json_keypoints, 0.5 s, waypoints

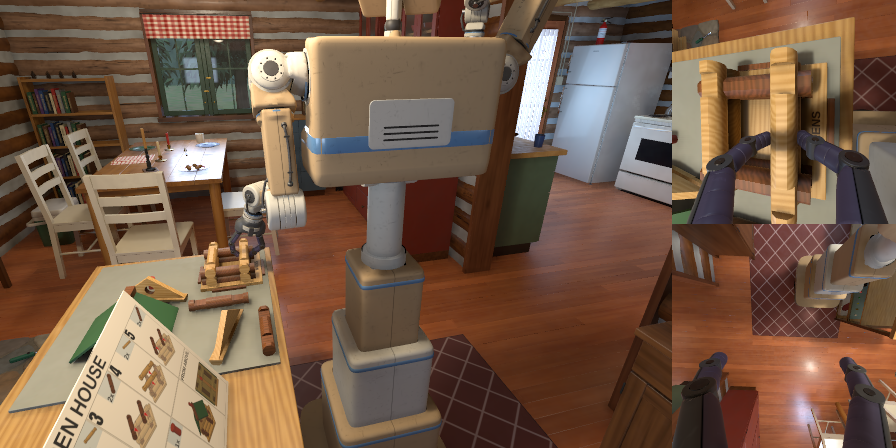R 284 -379 544, 0 0 -100, 0 100 0, 126, tips 0 -74 146, 0 74 147. L 236 388 70, 25 26 -93, 4 -97 -26, 24, tips 0 21 144, 0 -20 146. Base. Camera -867 344 635, 89 -21 -40, -24 -97 -1
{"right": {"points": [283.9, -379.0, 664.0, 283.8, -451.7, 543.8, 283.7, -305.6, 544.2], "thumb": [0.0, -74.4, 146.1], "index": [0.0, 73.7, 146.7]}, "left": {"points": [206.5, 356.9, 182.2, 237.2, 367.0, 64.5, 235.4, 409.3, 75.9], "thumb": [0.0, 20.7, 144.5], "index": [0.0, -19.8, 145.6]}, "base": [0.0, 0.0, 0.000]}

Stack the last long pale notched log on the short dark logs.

{"right": {"points": [284.0, -378.7, 664.1, 283.9, -451.5, 543.9, 283.8, -305.4, 544.3], "index": [0.0, 73.6, 146.8]}, "left": {"points": [206.2, 356.9, 181.2, 236.7, 363.6, 62.5, 234.8, 412.7, 75.7], "thumb": [0.0, 25.1, 144.7], "index": [0.0, -24.2, 145.5]}, "base": [0.0, 0.1, 0.000]}
